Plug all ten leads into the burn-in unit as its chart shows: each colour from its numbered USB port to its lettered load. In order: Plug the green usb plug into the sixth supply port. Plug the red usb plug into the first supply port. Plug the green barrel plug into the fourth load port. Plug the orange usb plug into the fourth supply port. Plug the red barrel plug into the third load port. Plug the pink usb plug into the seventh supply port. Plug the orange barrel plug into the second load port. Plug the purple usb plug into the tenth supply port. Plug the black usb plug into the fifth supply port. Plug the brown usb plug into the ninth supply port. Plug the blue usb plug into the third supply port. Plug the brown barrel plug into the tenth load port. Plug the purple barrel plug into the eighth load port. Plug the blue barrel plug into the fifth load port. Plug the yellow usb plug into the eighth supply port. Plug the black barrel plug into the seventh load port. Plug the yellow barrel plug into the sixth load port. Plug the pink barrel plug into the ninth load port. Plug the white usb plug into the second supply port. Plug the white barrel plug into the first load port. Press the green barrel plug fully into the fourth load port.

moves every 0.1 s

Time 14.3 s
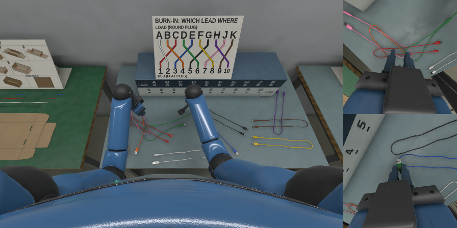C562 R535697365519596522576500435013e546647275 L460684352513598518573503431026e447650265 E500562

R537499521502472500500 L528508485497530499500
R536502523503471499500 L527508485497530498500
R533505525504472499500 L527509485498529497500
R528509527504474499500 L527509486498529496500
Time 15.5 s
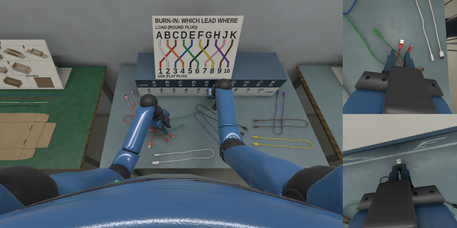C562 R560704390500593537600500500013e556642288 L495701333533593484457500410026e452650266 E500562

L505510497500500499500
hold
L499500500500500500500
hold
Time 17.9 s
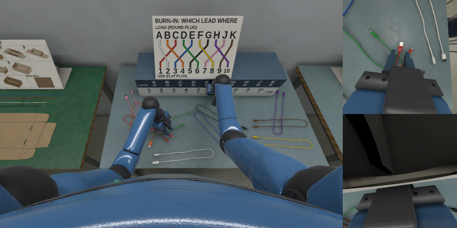C562 R560704396500593537600500500013e556639295 L496704333533593484456500410026e452650266 E500562

R500500498
hold
hold
L503508497503503505500
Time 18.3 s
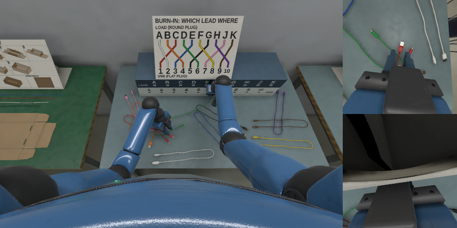C562 R560704395500593538600500500013e556639294 L496704333533593484456500410026e452650266 E500562

R499499498 L505516495505506509500
L505518495505506509500
L503517496504504507500
L501513497
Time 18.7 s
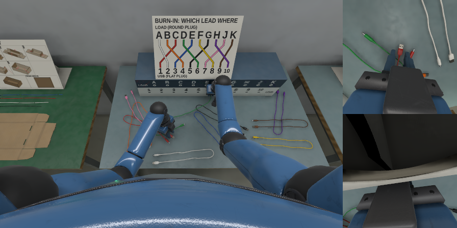C562 R560704395500593538600500500013e556639293 L498711331520597488449500414026e453650265 E500562

L500510498
L500507499
L500505500
L500502500
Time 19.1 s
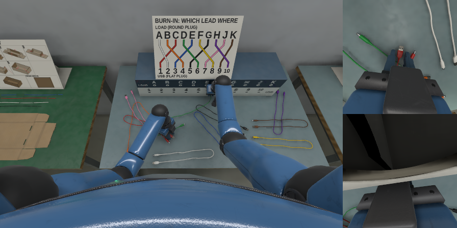C562 R560704395500593538600500500013e556639293 L498715330520597488449500414026e454650265 E500562

hold
hold
L500501499500500500492
hold
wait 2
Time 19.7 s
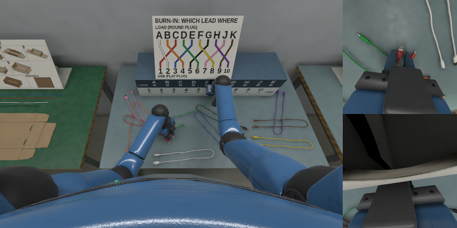C562 R560704395500593538600500500013e556639294 L498715331519597489449500414020e454650265 E500562

hold
hold
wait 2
R500499498500500500514 L500501499500500500482
R500499498500500500513
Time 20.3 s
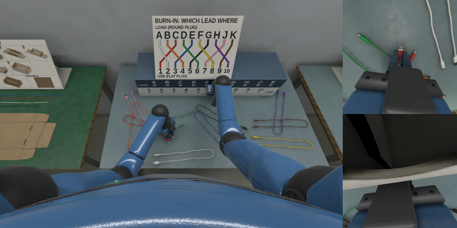C562 R560704395500592538600500500013e556639294 L498715331519597489449500414013e454650265 E500562

hold
hold
hold
R500499499
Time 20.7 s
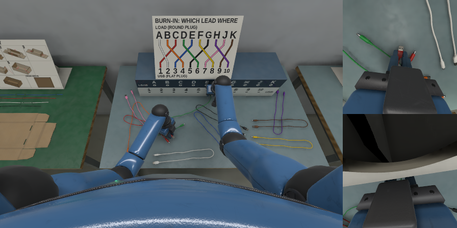C562 R560704395500592538600500500026e556640294 L498715331519597489449500414013e454650265 E500562

hold
hold
L498490501
L496478504500498500500
L491472511500491501500
